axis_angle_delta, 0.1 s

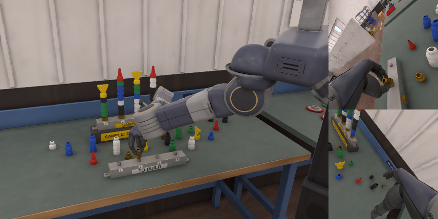R 408 -418 1106, 0 0 -100, 100 0 0, 96, tips 15 -12 123, 24 105 124, 6 106 125, -10 40 66, -21 39 60. L 520 187 941, -8 11 -99, -9 -99 -10, 13, tips 16 -30 124, 24 -58 125, 6 -57 125, -10 -43 56, -22 -42 51. Base. Camera -221 866 1555, 61 -68 -40, -74 -67 2

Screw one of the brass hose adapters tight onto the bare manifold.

right position: 0.0 0.0 0.0; rotation: -0.62 -0.60 0.50 0.1; thumb: 0.0 0.0 0.0; index: 0.0 0.0 0.0; middle: 0.0 0.0 0.0; ring: 0.0 0.0 0.0; little: 0.0 0.0 0.0
left position: -0.2 -0.1 -0.1; rotation: 0.22 0.98 0.00 1.6; gripper: 0.0; thumb: 0.2 -1.7 -0.5; index: -0.2 0.9 -0.3; middle: 0.0 1.0 -0.5; ring: 0.0 0.0 0.0; little: 0.0 0.0 0.0
base: 0.0 0.0 0.0
